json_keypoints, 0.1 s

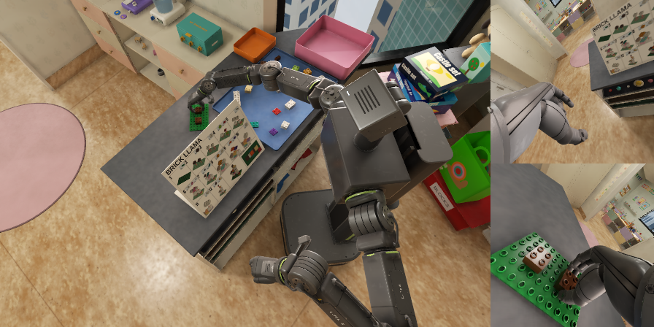R 624 -514 23, 0 1 -100, 100 0 0, 30, tips 12 15 104, 20 57 105, 6 57 105, -8 36 47, -18 35 42. L 382 299 329, 0 0 -100, -97 26 0, 30, tips 13 -10 104, 12 -69 105, 5 -37 63, -8 -34 55, -17 -32 50. Base. Camera 397 388 1157, 1 -45 -89, -99 9 -6
{"right": {"points": [624.1, -514.7, 143.3, 599.3, -513.7, 23.3, 649.0, -513.7, 23.3], "thumb": [12.5, 14.5, 104.4], "index": [19.6, 57.0, 105.4], "middle": [5.6, 56.6, 105.1], "ring": [-8.1, 36.2, 46.8], "little": [-18.3, 35.1, 42.5]}, "left": {"points": [382.2, 299.9, 449.2, 357.5, 305.9, 329.3, 405.9, 293.0, 329.1], "thumb": [12.7, -9.9, 104.2], "index": [12.3, -68.6, 105.5], "middle": [5.4, -36.6, 62.7], "ring": [-8.2, -33.6, 55.1], "little": [-17.5, -32.4, 50.1]}, "base": [0.0, 0.0, 0.000]}

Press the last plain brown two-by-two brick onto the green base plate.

{"right": {"points": [616.8, -512.7, 162.1, 591.0, -512.4, 41.9, 644.1, -511.9, 42.3], "thumb": [12.5, 12.5, 104.4], "index": [19.6, 60.0, 105.4], "middle": [5.6, 59.6, 105.1], "ring": [-8.2, 36.4, 46.8], "little": [-17.9, 34.6, 43.2]}, "left": {"points": [381.9, 300.3, 449.3, 357.2, 306.2, 329.3, 405.7, 293.3, 329.2], "thumb": [12.1, -9.9, 104.9], "index": [12.4, -68.7, 105.5], "middle": [5.4, -36.6, 62.8], "ring": [-8.2, -33.7, 54.5], "little": [-17.2, -32.5, 50.2]}, "base": [0.0, -0.1, 0.000]}
